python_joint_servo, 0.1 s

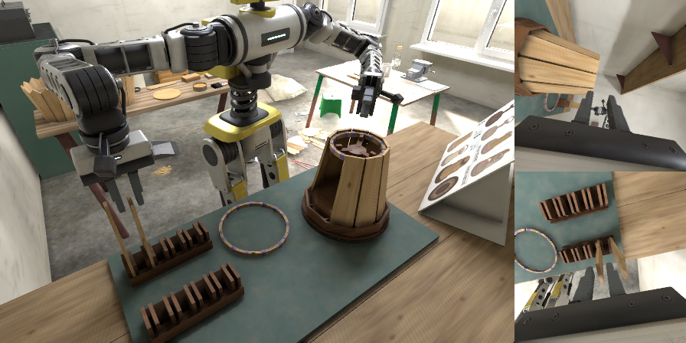R joints 89 111 -82 106 -88 97 8, 245 -552 202, 0 0 -100, -22 -98 0, 23. L joints 41 61 -66 128 5 5 -35, 393 37 233, 40 -92 0, 0 0 100, 26. Torso joints 469. Base. Camera 702 -682 568, -57 57 -59, 72 70 -1
right.servo_j([1.554, 1.939, -1.431, 1.851, -1.532, 1.685, 0.137])
right.gripper.move(0.023)
left.servo_j([0.721, 1.067, -1.160, 2.226, 0.086, 0.090, -0.606])
left.gripper.move(0.026)
torso.move(0.469)
base.move(0.000, 0.000, 0.000)

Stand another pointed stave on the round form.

right.gripper.move(0.000)
